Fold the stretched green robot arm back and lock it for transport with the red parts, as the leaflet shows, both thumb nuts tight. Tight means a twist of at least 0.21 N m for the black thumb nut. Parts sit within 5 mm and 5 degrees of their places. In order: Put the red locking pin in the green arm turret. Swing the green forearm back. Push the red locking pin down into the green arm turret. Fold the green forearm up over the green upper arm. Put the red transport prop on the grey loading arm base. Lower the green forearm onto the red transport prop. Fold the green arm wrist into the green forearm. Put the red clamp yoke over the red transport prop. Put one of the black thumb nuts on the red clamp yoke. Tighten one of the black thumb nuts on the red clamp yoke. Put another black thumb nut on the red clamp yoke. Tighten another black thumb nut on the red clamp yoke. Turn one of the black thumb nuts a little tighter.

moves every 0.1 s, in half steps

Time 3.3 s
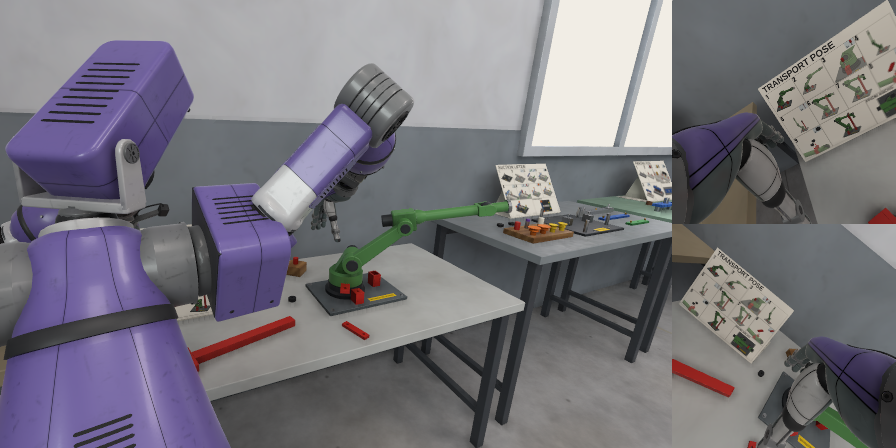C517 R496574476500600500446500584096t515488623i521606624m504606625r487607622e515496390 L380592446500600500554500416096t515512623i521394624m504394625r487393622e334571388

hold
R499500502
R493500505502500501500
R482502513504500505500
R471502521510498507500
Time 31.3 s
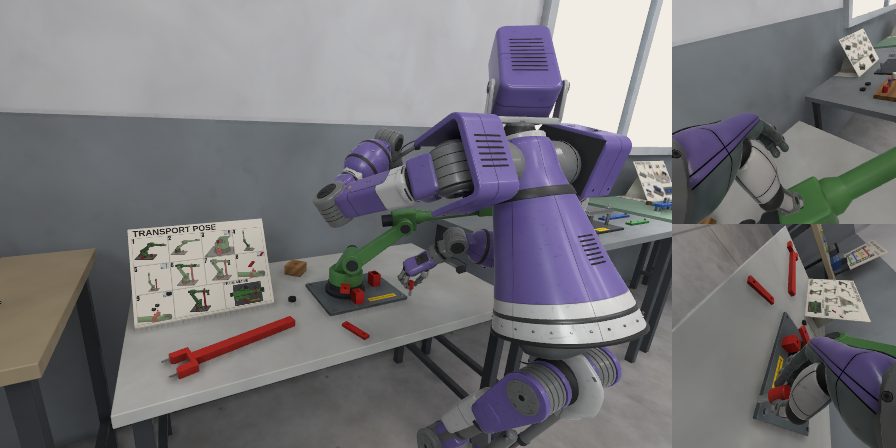C517 R566633520496586551401504484014t515531624i524561625m506559625r490543556e665593496 L561557545531595506498507400060t515490624i524416625m506416625r490460566e503553470

R410486461503494511500 L575496499497500519500
R416474449497492505500 L577504495499500515500
R423470437492490503500 L575510490497502510500
R428470430489490499500 L571516485495502506500
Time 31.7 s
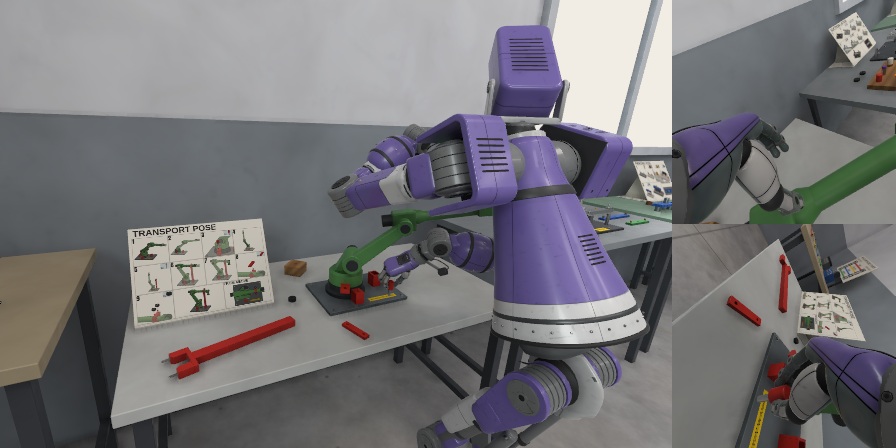C517 R550629512490586551402500480014t515531624i523561625m506559625r490543556e650597492 L575558544520598504497505400060t515490624i524416625m506416625r490460566e512550481

R431468425486490497500 L570520483494502503500
R436470428484492496500 L567522481494502503500
R462480455488496496500 L541514487
R487492482 L516504495
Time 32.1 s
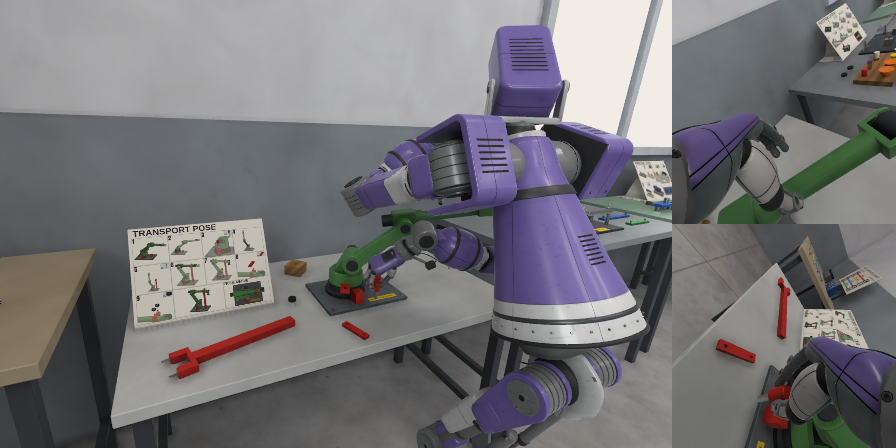C517 R536623497489590541403500474014t515531624i523561625m506559625r490543556e635597489 L589562540517599500496500400060t515490624i524416625m506416625r490460566e520551487

R499500497
hold
hold
hold
L503526499
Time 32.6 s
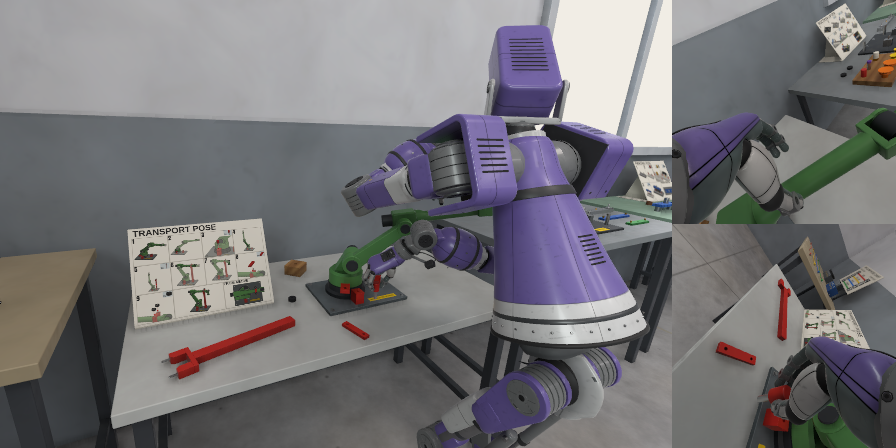C517 R536623496489591541403500474014t515531624i523561625m506559625r490543556e635597489 L589562540517598500496500400060t515490624i524416625m506416625r490460566e520551487

L506550497
L507558495
L508548497e498522487
L506536501
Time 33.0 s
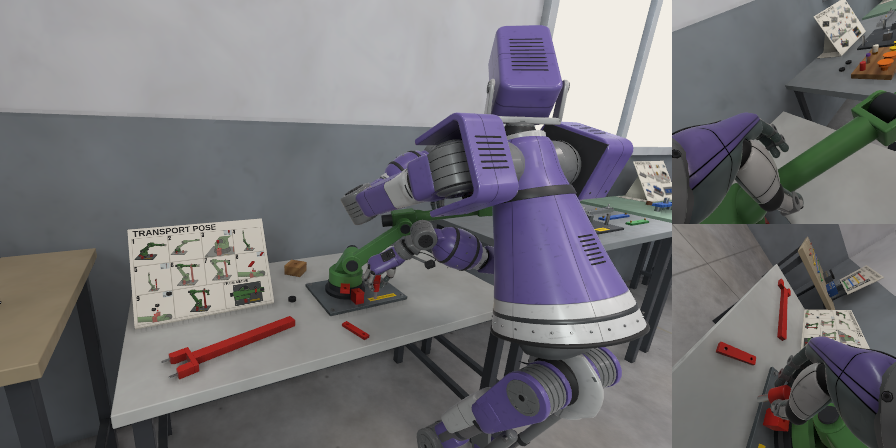C517 R536623496489591541403500474014t515531624i523561625m506559625r490543556e635597489 L591572540517598499496500400060t515490624i524416625m506416625r490460566e520556484

L504526502
hold
L501504498
hold
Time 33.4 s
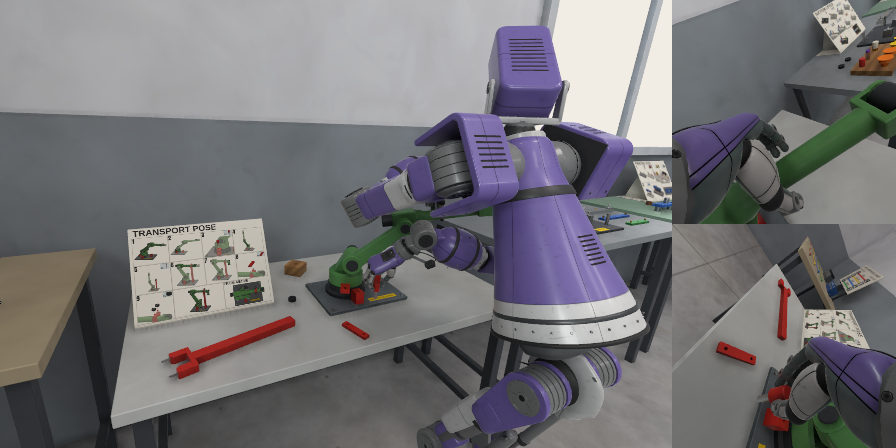C517 R536623496489591541403500474014t515531624i523561625m506559625r490543556e635597489 L591575540517598500496500400060t515490624i524416625m506416625r490460566e520558483

hold
Lt500497500i500503500m500503500
Lt500492500i500509500m500508500
Lt500488500i500512500m500512500
Lt500489500i500512500m500512500
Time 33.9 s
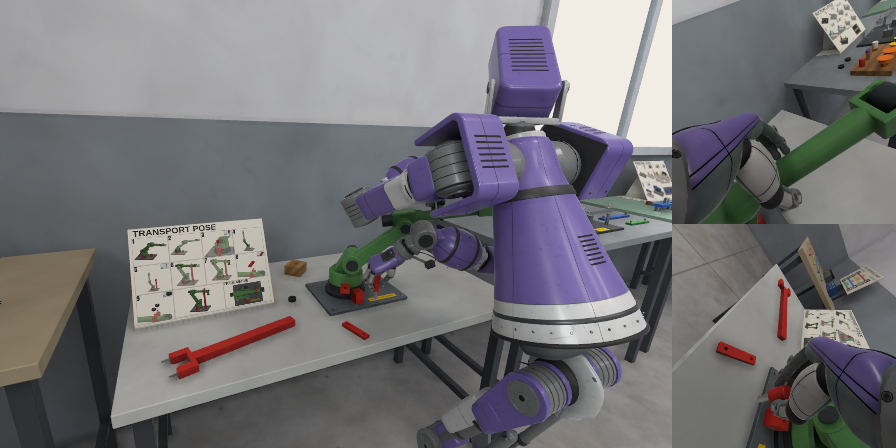C517 R536623496489591541403500474014t515531624i523561625m506559625r490543556e635597489 L591575540517598500496500400045t515484624i524424625m506423625r490460566e520558483

Lt500490500i500512500m500512500
Lt500490500i500511500m500511500
Lt500499499i500499499m500500499r500500499
Lt501492498i499501499m500501498r500500498
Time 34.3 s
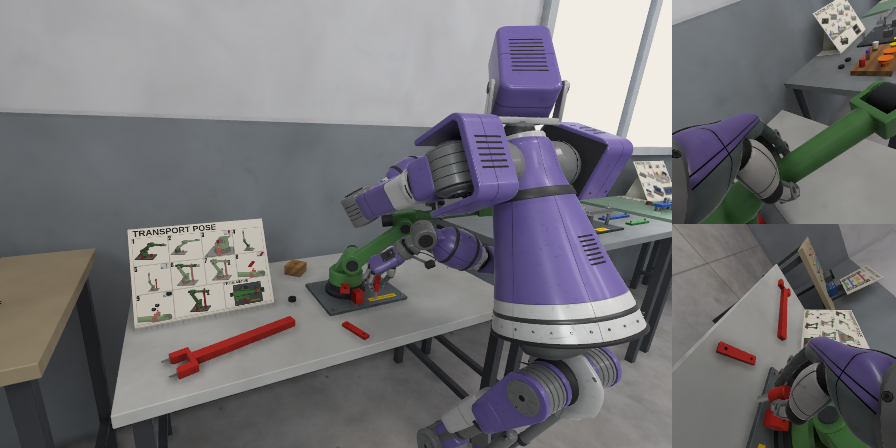C517 R536623496489591541403500474014t515531624i523561625m506559625r490543556e635597489 L591575540517598500496500400031t515478625i524433626m506433626r490460566e520558483

Lt501485496i499504498m500504497r500500497
Lt501483495i499507498m500506497r500500497
Lt501482496i499510498m500510497r500500497
Lr500500497
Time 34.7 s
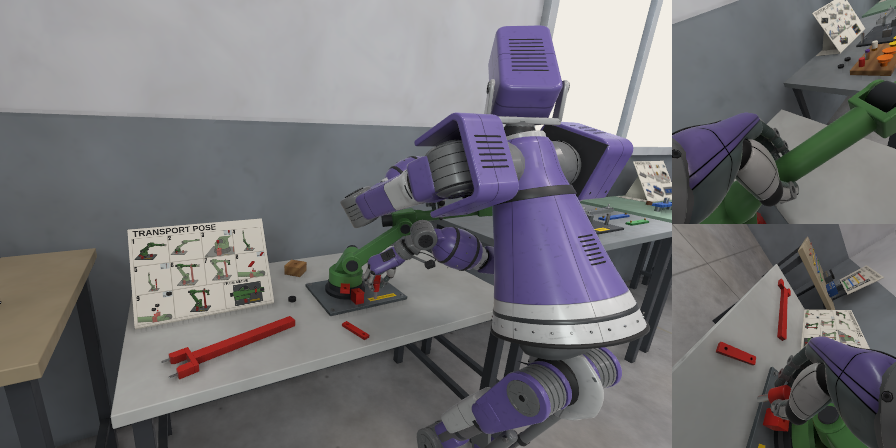C517 R536623496489591541403500474014t515531624i523561625m506559625r490543556e635597489 L591575539517598499496500400030t515477624i524432625m506432625r490460563e520558483

L499498502r500500497
Lr500500497
Lt501481495i499508498m500508497r500499497
hold
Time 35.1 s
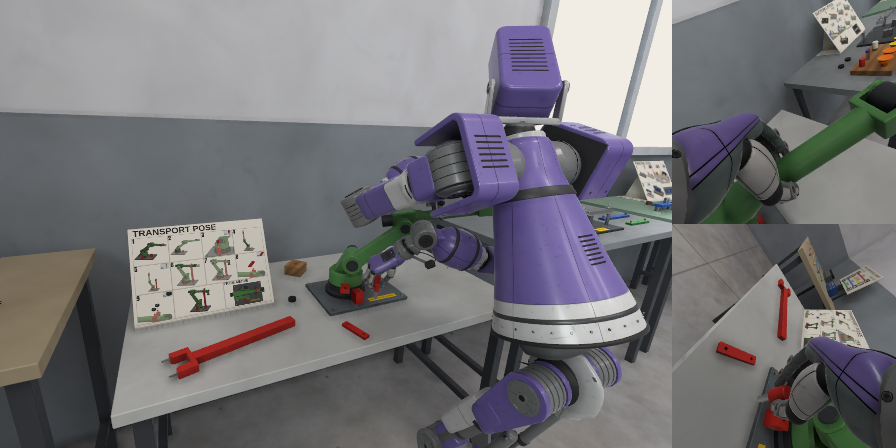C517 R536623496489591541403500474014t515531624i523561625m506559625r490543556e635597489 L591575540517598499496500400030t515477624i524433625m506433625r490460559e520558483

hold
Lr500499498
L501498503
hold
Lr500499499
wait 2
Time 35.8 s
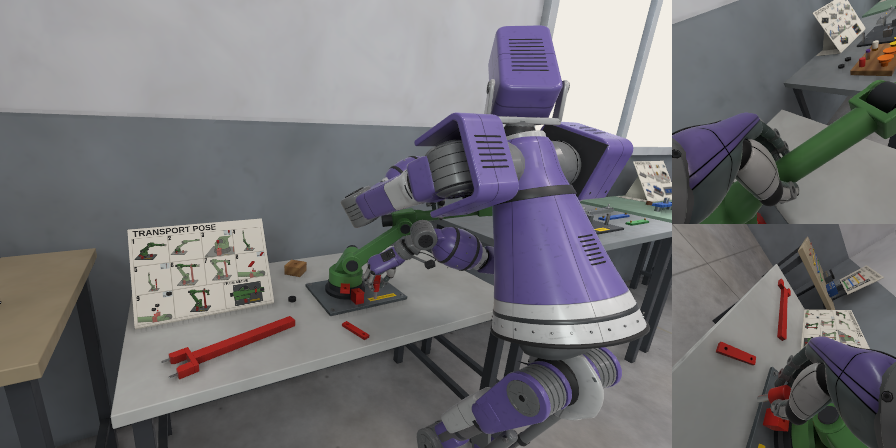C517 R536623496489591541403500474014t515531624i523561625m506559625r490543556e635597489 L591575540517598499496500400030t515477624i524433625m507433625r490457555e520558483

L501498516500494500500
R499500502 L500498534500488500500
R497500505 L499498554500480500500
R493500512 L496498568500476500500
